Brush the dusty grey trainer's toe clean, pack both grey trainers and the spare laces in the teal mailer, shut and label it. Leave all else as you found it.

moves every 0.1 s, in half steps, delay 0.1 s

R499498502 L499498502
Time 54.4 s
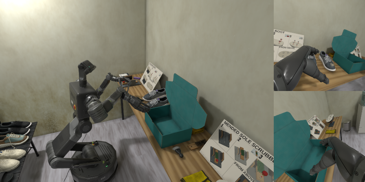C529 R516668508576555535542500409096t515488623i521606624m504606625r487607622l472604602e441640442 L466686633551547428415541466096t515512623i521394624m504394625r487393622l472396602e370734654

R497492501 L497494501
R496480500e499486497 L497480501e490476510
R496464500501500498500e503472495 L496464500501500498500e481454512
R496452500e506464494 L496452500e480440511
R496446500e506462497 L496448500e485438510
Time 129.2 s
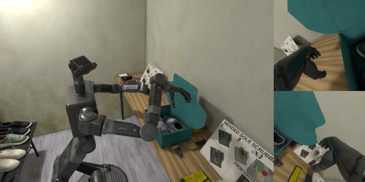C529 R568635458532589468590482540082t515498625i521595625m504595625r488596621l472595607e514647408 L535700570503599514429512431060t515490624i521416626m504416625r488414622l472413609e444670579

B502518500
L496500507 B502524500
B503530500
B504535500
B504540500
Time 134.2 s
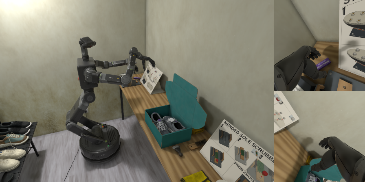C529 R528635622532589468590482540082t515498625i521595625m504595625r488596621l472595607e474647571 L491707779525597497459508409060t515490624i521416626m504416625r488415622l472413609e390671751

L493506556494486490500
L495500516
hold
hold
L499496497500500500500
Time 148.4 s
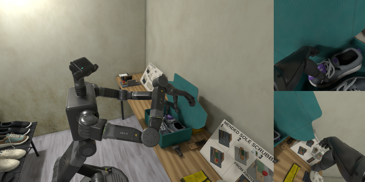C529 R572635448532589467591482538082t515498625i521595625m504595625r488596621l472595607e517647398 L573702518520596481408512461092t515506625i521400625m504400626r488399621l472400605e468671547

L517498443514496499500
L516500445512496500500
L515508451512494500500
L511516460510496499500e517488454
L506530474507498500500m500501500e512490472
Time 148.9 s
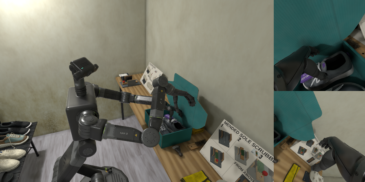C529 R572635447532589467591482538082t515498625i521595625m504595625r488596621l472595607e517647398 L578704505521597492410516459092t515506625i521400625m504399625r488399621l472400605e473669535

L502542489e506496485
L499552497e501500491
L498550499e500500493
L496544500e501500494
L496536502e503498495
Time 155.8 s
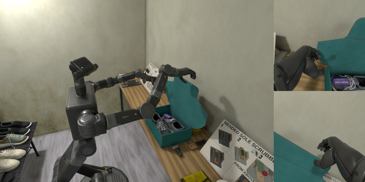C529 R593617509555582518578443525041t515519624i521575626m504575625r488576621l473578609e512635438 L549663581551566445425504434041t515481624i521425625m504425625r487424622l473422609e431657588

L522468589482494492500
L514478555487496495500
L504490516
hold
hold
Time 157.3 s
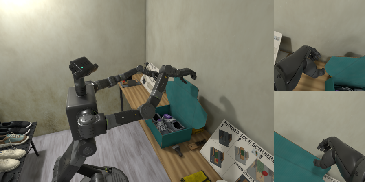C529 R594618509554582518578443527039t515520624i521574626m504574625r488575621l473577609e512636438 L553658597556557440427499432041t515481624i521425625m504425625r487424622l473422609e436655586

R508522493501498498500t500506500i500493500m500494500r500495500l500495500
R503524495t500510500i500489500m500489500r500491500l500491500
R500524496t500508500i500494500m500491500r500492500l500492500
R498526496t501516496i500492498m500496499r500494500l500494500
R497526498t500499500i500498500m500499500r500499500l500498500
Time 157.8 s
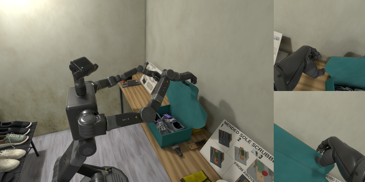C529 R596625508554582519577442528017t515532624i521563625m504563625r488564621l473566609e513640436 L553658597556557440427499432041t515481624i521425625m504425625r487424622l473422609e436655586

R498516496t500502500i500498500m500499500r500498500l500497500
Rt501512496i499493498m500495499r500495500l500498500
Rt503528488i499485494m500491497r500499500
Rt504530485i499484494m500491497r500496500l500497499
Rt504527485i500485494m500494497l500496499
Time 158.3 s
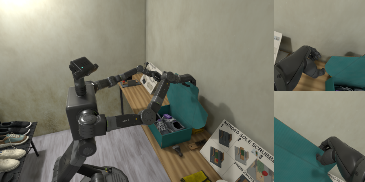C529 R596628508554582519577443528000t516542621i520556623m504557623r488560622l472565610e513644435 L553658597556557440427499432041t515481624i521425625m504425625r487424622l473422609e436655586

Rt504528484i499483492m500493497r500496500l500495499
Rt504529484i499482492m500493497r500496500
Rm501492497r501494498
Rr501494497l502496499
Ri502482492l502496499
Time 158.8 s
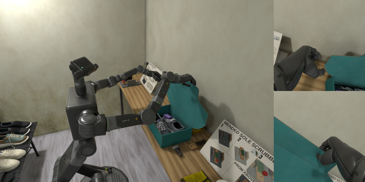C529 R596628508554582519577443528000t515542621i518555623m504556623r488556622l471563609e513643435 L553658597556557440427499432041t515481624i521425625m504425625r487424622l473422609e436655586

Rt505530483r500496498
hold
R497494498
R496494500
hold
hold
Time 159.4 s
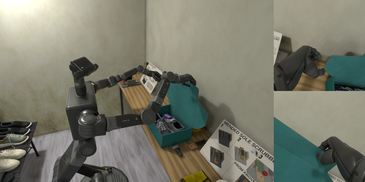C529 R596628508554582519577443528000t515542622i520555624m505555623r488556621l472563609e513643435 L553658597556557440427499432041t515481624i521425625m504425625r487424622l473422609e436655586

R498494496
hold
R491496492503502490500e504512486
R475498488509502477500
R464506482511502469500
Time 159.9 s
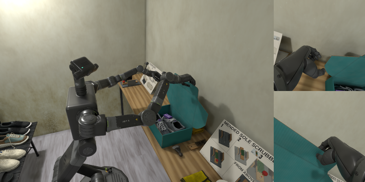C529 R595628508557580521575439527000t515541622i520554624m505555623r488556621l473563609e514644434 L553658597556557440427499432041t515481624i521425625m504425625r487424622l473422609e436655586

R462512482512502468500
R465518484511502469500
R470526485512502472500
R475536488511502474500
R481546489510502471500
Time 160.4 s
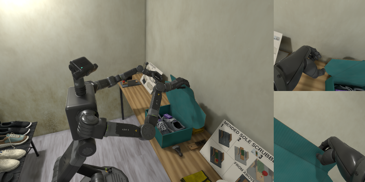C529 R585630504578556529553417519000t515542621i520555624m505556623r487557622l473564609e511665422 L552658597556557440427500432041t515481624i521425625m504425625r487424622l473422609e436655586

R489556491510504471500t505528485r501495498l500496499
R494562494513504470500e468572484
R499562495514502469500t504527484l500498500
R502562497513502466500
R506556497513502466500
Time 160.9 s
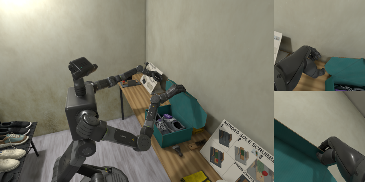C529 R582639503591526532524403509000t516545621i520556624m505557624r488557622l473561609e504682418 L552658597556557440427499432041t515481624i521425625m504425625r487424622l473422609e437656586

R506552497513502466500i499482492r500495498l500499500e474536506
R508548498513500466500e488514505
R513546498513500466500e499496509
R516546500514500469500e509484521
R519546499514500469500
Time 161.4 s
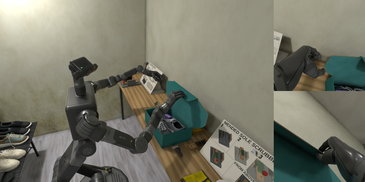C529 R584647504594490533491400497000t515544621i516556624m505557624r487557621l473560609e502684421 L552658597556557440427500432041t515481624i521425625m504425625r487424622l473422609e436655586

R516536500509500477500t503515493i502490497m500496499r500498499
R508520498t500501500i500499500m500499500r500500501
R500504493498502508500t500500499i500501500m500501500r500501500l500501500
R492486491492502525500t500499499i499501499m500501499r500502500l500502500
R488470488489502535500t500499499i499501499m500501499r500502499l500503500
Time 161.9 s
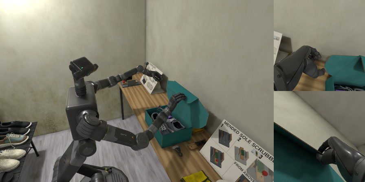C529 R585649505593487533487401495002t515542621i516559624m504559624r487559622l473561609e502684422 L553658597556557440427499432041t515481624i521425625m504425625r487424622l473422609e436655586

R484464488488500537500t500498500i499502500m500502500r500502499l500504500
R484464488489500535500t500490501i500507500m500506500r500506499l500507500
R484462488489500535500t500483503i502513501m500512501r500513500l500511500e501500494
R483460490487500534500t500481503i502514501m500512501r501513500l500512500e518478489
R483458490487500534500i503508501r501512500e527464493
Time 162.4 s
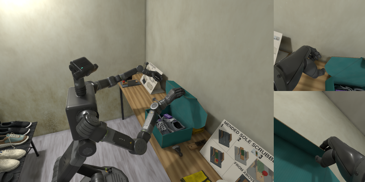C529 R581641503593517533516401505025t514529623i517569625m504570625r487570621l473572609e499688420 L553658597556557440427499432041t515481624i521425625m504425625r487424622l473422609e436656586

R485470494488500528500t501493501i502503500r500505500e522470499
R490486497494498515500t501497500i503501500r500501500
R497496498
Rt500499500r500499500
hold
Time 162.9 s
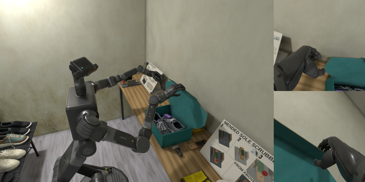C529 R579637502589534532532406511040t515519624i521575625m504575625r488577621l473578609e504682418 L553658597556557440427499432041t515481624i521425625m504425625r487424622l473422609e436655586

hold
hold
R498500496
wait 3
R478482490498502508500 L532494489503496499500
R459466479496500514500 L560492484503492499500
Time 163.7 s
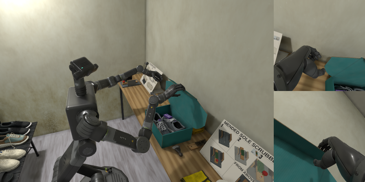C529 R578637502588534531533406511041t515519624i521575625m504575625r487576621l473578609e504682418 L553658597556557440427500432041t515481624i521425625m504425625r487424622l473422609e438655585

R458458464497498517500 L549492483
R472462449501498519500
R487462430506498522500e516476461
R504462410510498522500e515476442
R518468397515496525500e512480435
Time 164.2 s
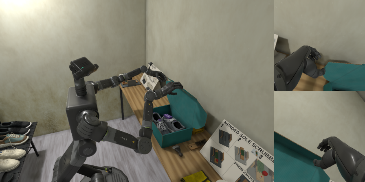C529 R571629492582547533546412512041t515519624i521575625m504575625r487576621l473578609e507678412 L561657595558558442429500429041t515481624i521425625m504425625r487424622l473422609e444653582

R526478395519496527500e507482437
R531484400520496530500
R533490408520496530500
R536496414520496530500
R539502421520496530500
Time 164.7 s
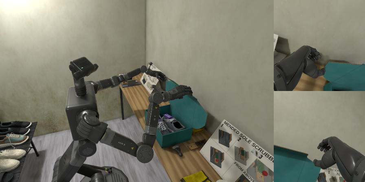C529 R577624466567560544567426500041t515519624i521575625m504575625r487576621l473578609e508673396 L561657595558558442429500429041t515481624i521425625m504425625r487424622l473422609e444653582

R539508428520496530500
R543516435520496530500 L499498497
R546522441520496530500
R547528447520496530500
R548534456518496529500
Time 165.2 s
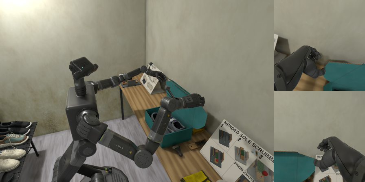C529 R588628448546567558585448492041t515519624i521575625m504575625r487576621l473578609e508670388 L561657595558558442429500429041t515481624i521425625m504425625r487424622l473422609e444654582

R549538464518496529500
R552546470520496530500
R555554477520496530500
R558562488520496530500
R559566497518496529500
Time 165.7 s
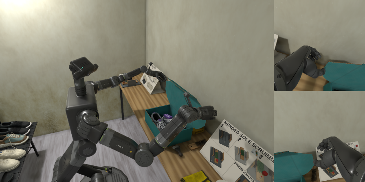C529 R603642440522564573597478489041t515519624i521575625m504575625r487576621l473578609e510666391 L562657595558558442429500429041t515481624i521425625m504425625r487424622l473422609e444653582

R562572508516498528500
R556572514515498525500
R532548512510500515500
R509516505
hold
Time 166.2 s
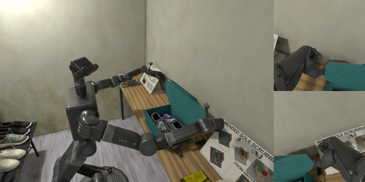C529 R616657442507557582600500491041t515519624i521575625m504575625r487576621l473578609e514659398 L562658595558558442429500429041t515481624i521425625m504425625r487424622l473422609e444654582

R497496498
hold
hold
hold
R497498501
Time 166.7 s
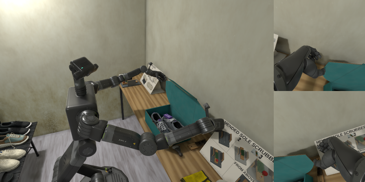C529 R616657442508557581600500490041t515519624i521575625m504575625r487576621l473578609e514659399 L561657595558558442429500429041t515481624i521425625m504425625r487424622l473422609e444654582

R496498502
hold
hold
hold
R494498518t500502500i500499500r500497500l500497500 L506498485t500498500i500501500r500503500l500502500
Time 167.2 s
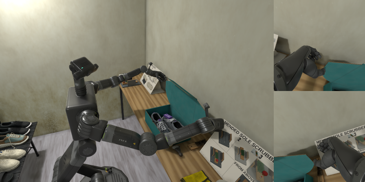C529 R616657443508558581600500490041t515519624i521575625m504575625r487576621l473578609e514659399 L562657595558558442429500429041t515481624i521425625m504425625r487424622l473422609e444654582

R492498534500498500500t500507499i500497500m500498500r500494500l500494500 L513498473t500493499i500503500m500501500r500506500l500506500
R489498542t500505500i500495500m500495500r500496500 L517498463t500495500i500505500m500505500r500504500
R488496537t500508500i500491500m500490500r500493500l500492500 L515498467498500499500t500492500i500509500m500510500r500508500l500509500
R484498535t500509500i500488500m500488500r500490500l499495500 L511498465t500491500i500511500m500511500r500510500l500505500e506496497
R483496534t500504499i500497499m500499499r500494500l500496500 L508498463t500499500i500501500m501500500r500505500l500504500e505496499
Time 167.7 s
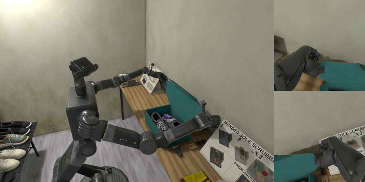C529 R614658451507558581600500491026t515527624i521568625m504567625r487568621l473569609e514660402 L565658588558557442429500429026t515473624i521433625m504432625r487432622l473431609e446654580

R482498531t500499500i500499500m500499500r500499500 L505496464t500492498i500504499m500501499r500505500l500505500e506500497
R483498529t500502500i500497500m500497500r500498500l500496500 L506496466t500498500i500503500m500504500e508504493
R489498519t500502501i500497501m500496501r500497500 L503498474m500504500
R495498504t500503500i500497500m500497500 L502498485t500500501m500504500
Rr500495500l500495500 Lt500498500m500499500r500504500l500502500
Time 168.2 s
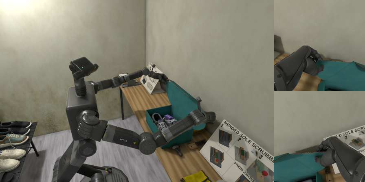C529 R611658459507558581600500491016t515531624i521562626m504562626r487562621l473564609e513664404 L567658581558557442429500429016t515468624i521439625m504437625r487438622l473437609e447654580

Rt501507498i500496499m500499499 Lt501493498i500503499m500501500l500502500
Rt501512496i500494497m500497498 Lt501486496i500508498m500504499l500502500
Rl500499500 Lt501487495i500508497m500505498r501504499l500503500
Rt501511496i500496498r500497499 Lt501491497i499506498m500504499r501504499l500503500
Rt501510497 Li499505498m500504499r500504500l500503500
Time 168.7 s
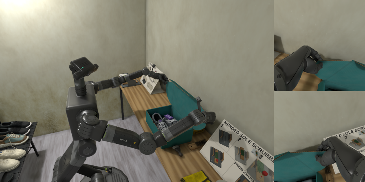C529 R611657459507558581600500491005t515537622i521555623m504559624r487559622l472561609e513664404 L567657581558557442429500429001t516457621i521444624m504440624r487441622l473440609e447654580

Rt501510497i499498500m500498500 Lt500494498
Rt501510497i499498500 Lt500493498i500506499
Rt501510497i500498500m500498500 Ll500501500
Rt501510497i500497500m500498500 Lt501492497i500506498r501503499
Rt501511497m500498500 Lt501491497i500507498m501504499r501504499l500502500
Rt501511496
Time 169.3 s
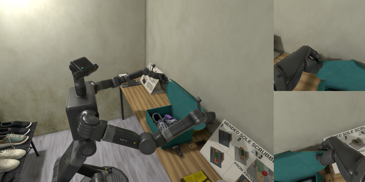C529 R611657459507558581600500491001t515539623i521553623m504557624r487559622l472561609e513664404 L567657581558557442429500429000t516458622i521445625m504441625r487443622l473443609e447654580

Rt501512496i500496499m500497499 Lm500504499
Lt500490496i499508497l500501500
Lm500504498r500504500l500501500
R499498495t502513495m500497499l501499500
Ri500496498
hold
Lt501489496m500504499r501505498
hold
R487500495502506501500 L489500487499494502500
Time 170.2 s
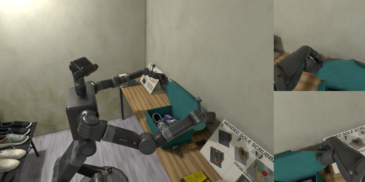C529 R611657458507558581600500491000t515539623i521552623m504556624r487559622l472560609e513664404 L567657581558557442429501429000t516458622i521445625m504442625r486444623l473446609e447654580

R465500493502518501500 L470502471499484502500
R443500495500528500500i499495499l500499500 L454502455499476502500
R431500504500532500500t501512496e467562476 L452502444499472502500
R431500515502532501500i499494498m500496499 L458500436497468501500
R433498528502532501500i500492497l501498500 L466500432497466501500
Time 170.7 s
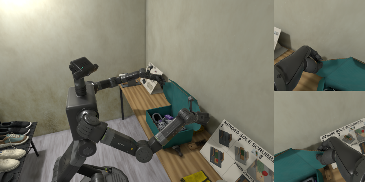C529 R601658457522558578596499473000t515541622i521553624m504556624r487559622l471560609e507676399 L559658575566558453442500419000t516458622i521445625m504442625r486445622l473446609e438657584

R438498536502530501500i500491496m501495498 L475500432498468499500
R446500541502528501500 L483500434498472499500t500488495i499510496r501501500l500501500
R453498545502526501500t501511496m500498499l500499500 L492500435500476500500
R458498545499524502500 L498500439499476502500
R466498543499522502500i499490496l500499500 L502500445499476502500e548502465
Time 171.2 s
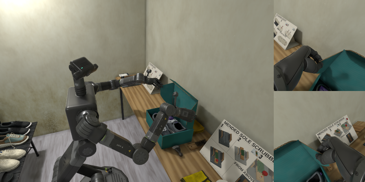C529 R588658464543557570585500447000t517540623i521555625m504553623r487556621l472558609e502685406 L553657560577558473467500406000t517458622i520444625m504444624r488448622l473446609e442662581

R473498542500522500500t499512495m500500501l501499500e502496540 L506500450500476500500m500500501r500502499e549498464
R478498538500520500500e506490529 L507502456500480500500
R478500534500516500500e505490524 L506504462500482500500
R473506526503510499500e497502512 L497510470500486500500t499487495i500510497m500503498
R466518515504504498500e487518499 L481520477499492497500
